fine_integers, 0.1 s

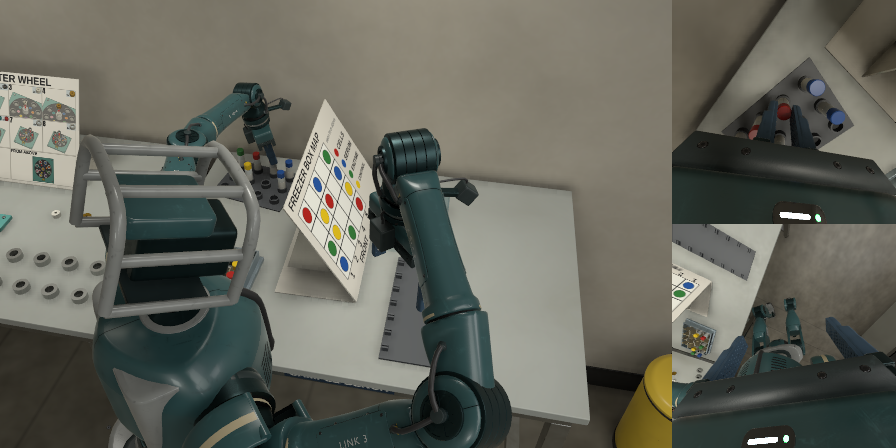R 328 -128 447, 0 0 -100, 0 -100 0, 110. L 456 698 68, 20 -4 -98, -21 -98 0, 19. Base. Camera -34 -644 1122, 33 66 -68, 88 -47 -2
32815,-12844,44674,-31415,2,0,11000,45563,69830,6850,30866,-3299,3268,1872,0,0,0

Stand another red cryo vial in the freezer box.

32816,-12842,44674,-31415,1,0,11000,45564,69830,7350,30871,-3290,3260,1260,-1,0,0
